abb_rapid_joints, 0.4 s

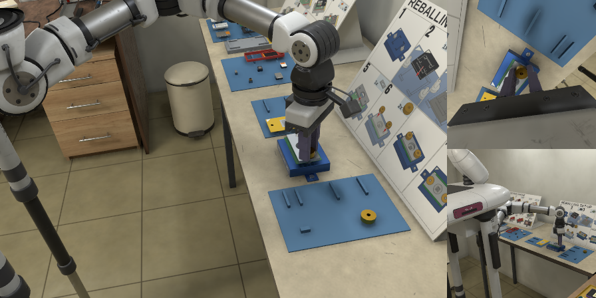R joints -31 101 97 95 80 83 -11, 754 -153 51, -1 0 -100, -79 -62 0, 23. Torso joints 622. Base. Camera 459 -745 574, 16 77 -61, 96 -27 -9
MoveAbsJ [-30.7,100.7,96.5,95.2,79.6,82.8,-11.4], vmax, fine, tool0;
g_MoveTo 23.3;
Set_torso [621.8];
Set_base [0.0,0.0,0.0];

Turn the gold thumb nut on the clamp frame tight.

MoveAbsJ [-31.1,98.3,94.2,95.2,81.7,85.2,42.5], vmax, fine, tool0;
g_MoveTo 14.2;
Set_base [0.1,0.0,0.0];
